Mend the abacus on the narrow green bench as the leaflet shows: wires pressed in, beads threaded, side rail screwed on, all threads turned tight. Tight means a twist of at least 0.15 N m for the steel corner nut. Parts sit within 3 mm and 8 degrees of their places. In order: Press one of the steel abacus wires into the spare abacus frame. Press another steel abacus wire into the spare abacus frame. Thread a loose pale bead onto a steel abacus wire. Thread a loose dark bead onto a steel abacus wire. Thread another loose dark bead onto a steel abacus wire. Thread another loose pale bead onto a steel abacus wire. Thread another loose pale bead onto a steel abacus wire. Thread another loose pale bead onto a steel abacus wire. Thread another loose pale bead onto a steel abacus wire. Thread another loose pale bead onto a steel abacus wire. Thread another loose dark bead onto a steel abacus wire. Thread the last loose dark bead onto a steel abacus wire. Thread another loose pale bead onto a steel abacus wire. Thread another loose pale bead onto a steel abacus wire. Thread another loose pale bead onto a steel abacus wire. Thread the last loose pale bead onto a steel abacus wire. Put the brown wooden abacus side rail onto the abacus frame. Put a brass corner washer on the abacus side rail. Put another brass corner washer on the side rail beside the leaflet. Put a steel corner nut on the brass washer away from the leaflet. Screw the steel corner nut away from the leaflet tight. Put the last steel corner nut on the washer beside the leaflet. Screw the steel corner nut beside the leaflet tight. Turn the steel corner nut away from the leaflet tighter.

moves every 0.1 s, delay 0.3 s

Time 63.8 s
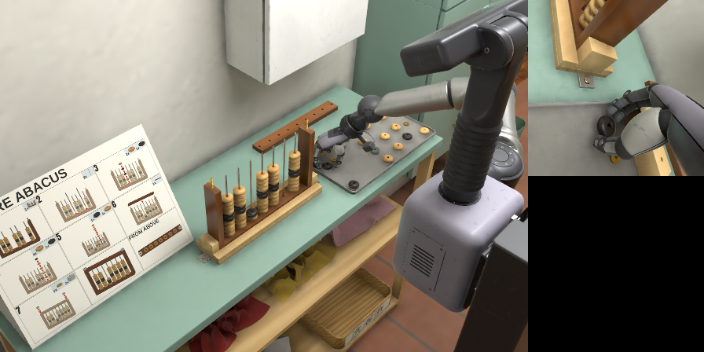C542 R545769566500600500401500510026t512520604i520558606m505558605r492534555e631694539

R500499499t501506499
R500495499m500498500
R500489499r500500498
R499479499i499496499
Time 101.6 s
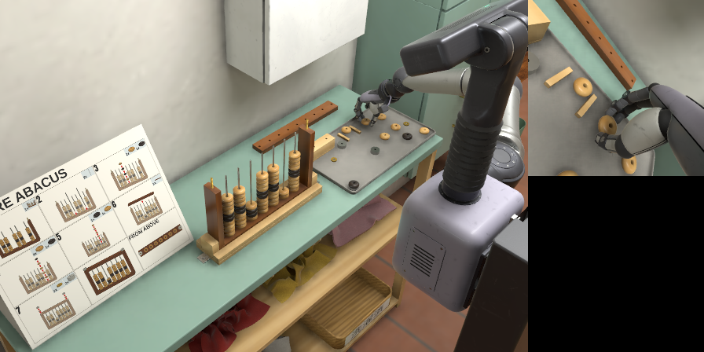C542 R576763610500600500431500572022t513522604i520556605m505557605r492534552e634692538

R473463465t500503500
R470462461t500504500m500498500
R469462459
R469462459m500497500r500500499
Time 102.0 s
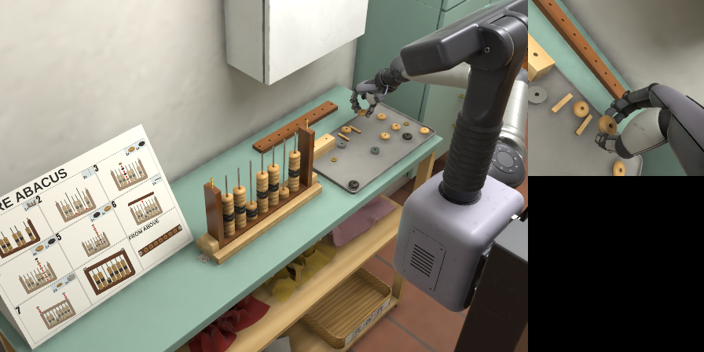C542 R569750602500600500431500572022t513522604i520556605m505557605r491535551e639688536

R468462458t500505499i499498500
R468461458
R468461458i499497500m500497499
R468461459e486483502
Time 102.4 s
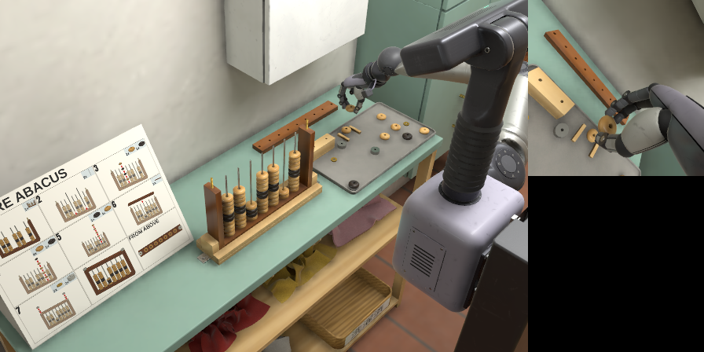C542 R558737587500600501431499572021t513522604i520556605m505557605r491535550e640683535

R468462459e483482502
R468462459
R468462458
R468463457
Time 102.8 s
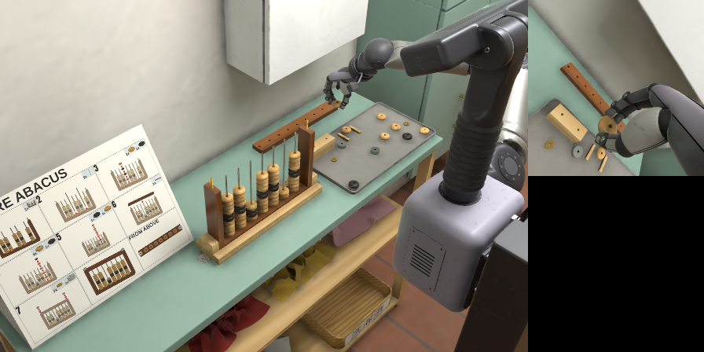C542 R547723573500600500431500572021t513522604i519555605m505557605r491535550e635677535

R467466457
R466474456
R465484455e467479497
R465498455
